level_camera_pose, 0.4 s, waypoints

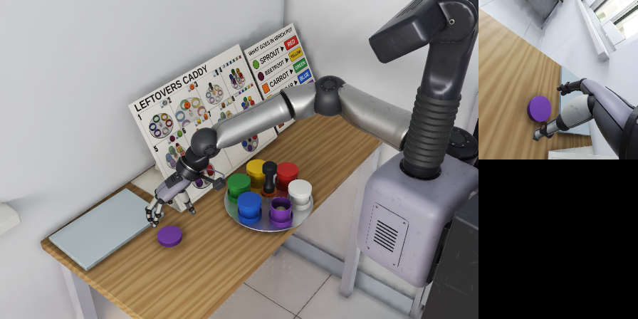R -160 880 919, 1 100 0, -92 1 -38, 81, tips 13 -8 104, 20 87 105, 5 87 105, -8 34 55. Base. Camera 950, 0 61 79, 100 0 0
R460720480501600500408501462081t500500500i500500500m500500500r500500500 B500500500

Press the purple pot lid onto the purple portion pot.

R457728479500600500408500460081t500499500
